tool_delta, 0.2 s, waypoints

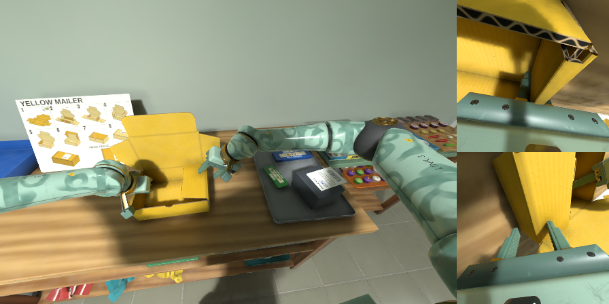R -72 434 362, -59 80 13, -81 -58 -12, 54. L -314 494 324, -6 91 42, -99 0 -14, 9. Base. Head -13 42. Camera 516, 0 68 74, 100 0 0

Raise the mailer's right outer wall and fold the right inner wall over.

R501513508512500497501 L500498503500499500491
